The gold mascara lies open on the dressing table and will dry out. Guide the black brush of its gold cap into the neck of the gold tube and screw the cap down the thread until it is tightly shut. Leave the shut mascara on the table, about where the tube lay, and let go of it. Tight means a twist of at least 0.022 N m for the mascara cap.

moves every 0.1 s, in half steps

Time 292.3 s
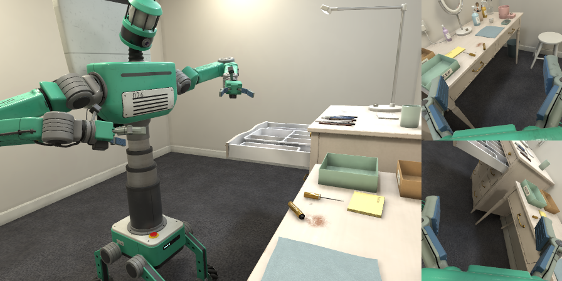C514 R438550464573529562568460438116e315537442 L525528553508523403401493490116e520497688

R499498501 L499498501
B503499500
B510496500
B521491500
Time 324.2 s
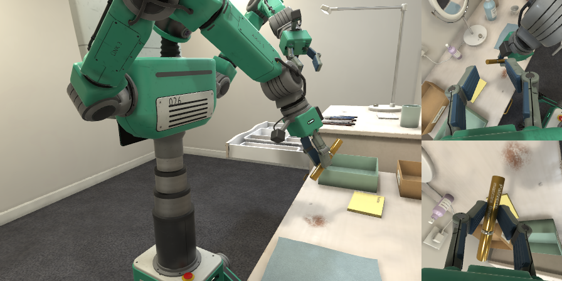C514 R564558413544590493476519595017e476462387 L564501444513561422401502485040e552440566

R491524508513532515500
R491524508515532516500
R490524507515532516500
R491524508512532516500e524530500
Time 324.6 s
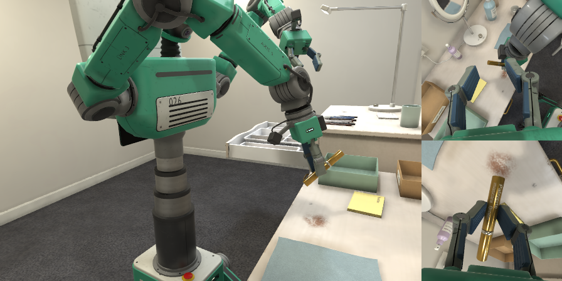C514 R563564415531595493497508600017e481466388 L564501444513561422401502485040e552440566

R491524508512532516500
R491524505513532518500
R491524505515532516500
R491524508513532515500
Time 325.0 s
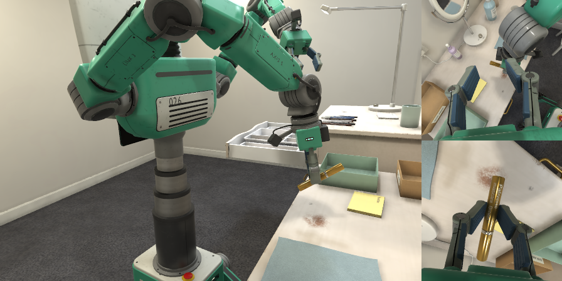C514 R562568416519598496517501598017e485472388 L564501444513561422401502485040e552440566

R491522508512532516500
R493522507512532516500
R491522505515532516500
R491522505515534516500e516540491
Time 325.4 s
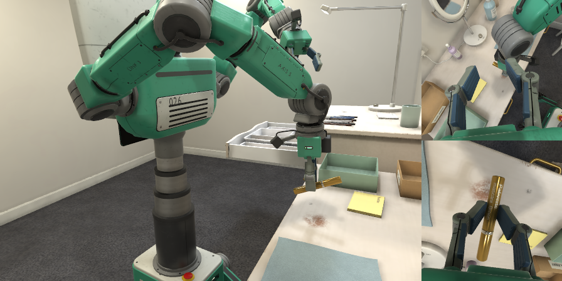C514 R560575418506600503543495590017e489477389 L564501444513561422401502485040e552440566

R493522507512534516500
R493522507512532516500
R493522507513532515500
R493522504515532516500
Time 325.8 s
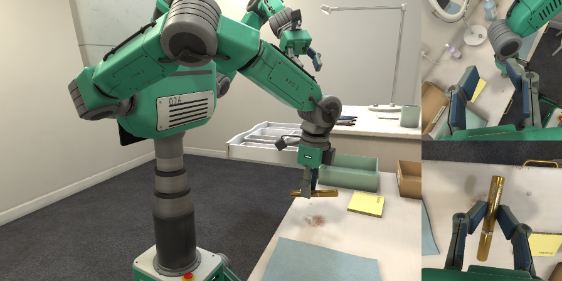C514 R559580419496599512564493577017e491484388 L564501444513561422401502485040e552440566

R493522504515532516500
R494520505512532516500
R494520505512532516500
R494518505513532515500e505542488
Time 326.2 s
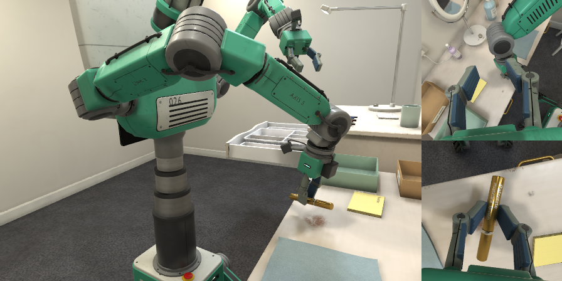C514 R558584420489597522578495562017e494490387 L564501444513561422401502485040e552440566

R494520503513532515500
R494526503511524512500
R494532503507514507500
R496530504503506503500
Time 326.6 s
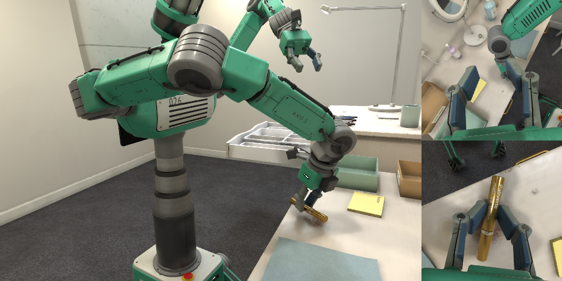C514 R558590421484593532589499545017e494497385 L564501444513561422401502485040e552440566

R497520503
R499510501
R497502500
hold
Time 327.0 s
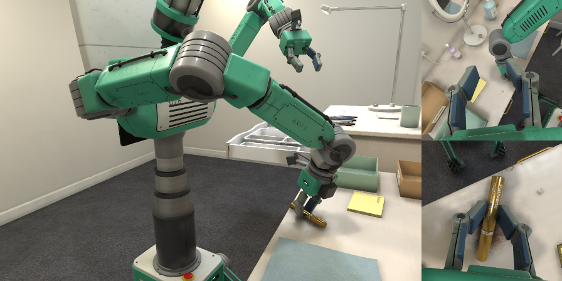C514 R558594421484593533590499544017e495499385 L564501444513561422401502485040e552440566

hold
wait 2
L496498496
hold
hold
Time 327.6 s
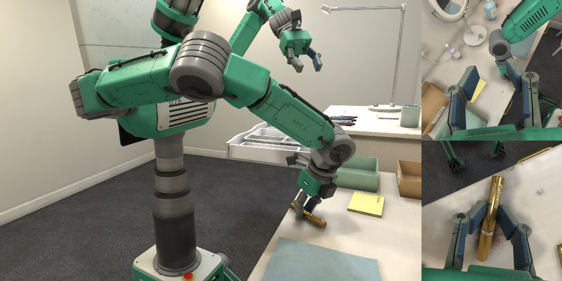C514 R558594421484593533590499544017e495499385 L564501443513561422401502485040e552440566

hold
R497498500500500500522
hold
hold
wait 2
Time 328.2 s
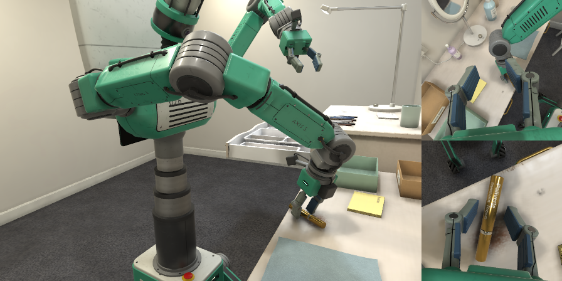C514 R558594421484593533590500544039e495499385 L564501443513561422401502485040e552440566

hold
R497494500
R497480500
R499460499
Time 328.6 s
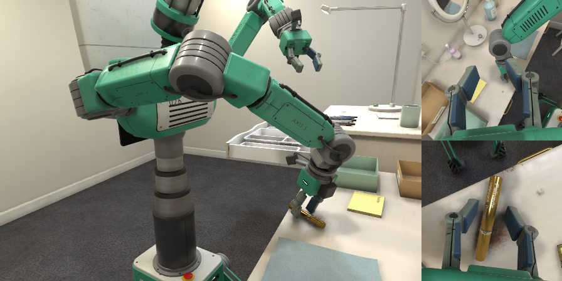C514 R557593421484593533590500544039e495499385 L564501443513561422401502485040e552440566

R500436497
R499422496e488466495
R500414494
R499416493
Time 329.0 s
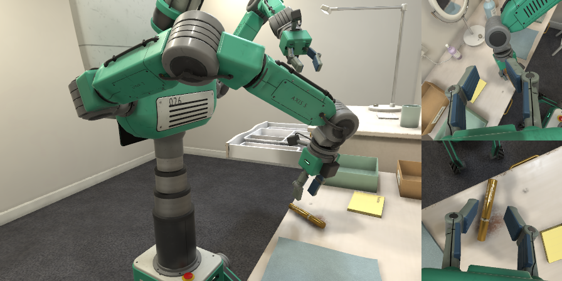C514 R558579420485593533590499544039e492490384 L564501443513561422401502485040e552440566

R500426494
R500442497
R499468499
hold
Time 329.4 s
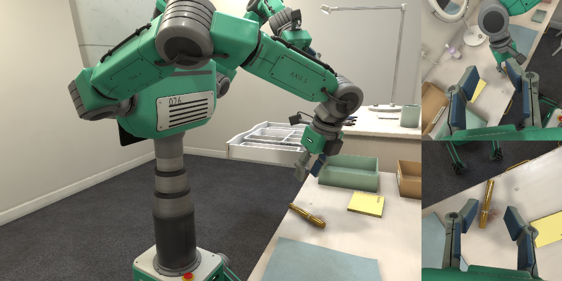C514 R558567420485593533590499544039e489484385 L564501443513561422401502485040e552440566

hold
R497498500
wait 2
R497496497
R497494497
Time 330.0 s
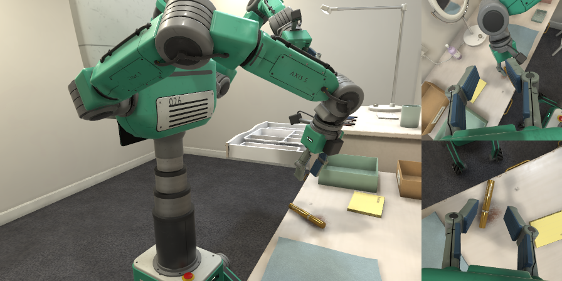C514 R558567419484593533590499544039e489484385 L564501443513561422401502485040e552440566

hold
hold
hold
hold
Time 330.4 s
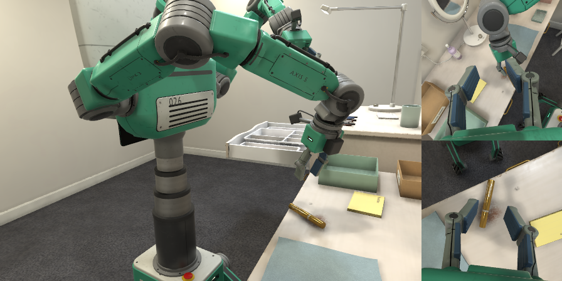C514 R558566419484593533590499544039e489484385 L564501443513561422401502485040e552440566

hold
hold
hold
hold
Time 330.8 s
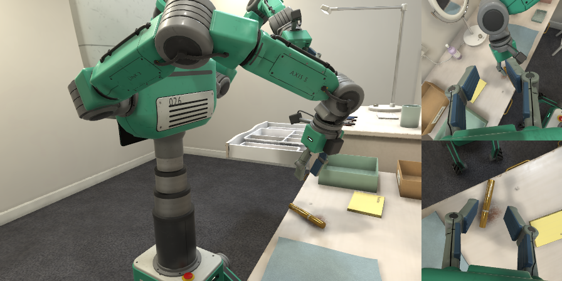C514 R558566419484593533590499544039e489484385 L564501443513561422401502485040e552440566

done
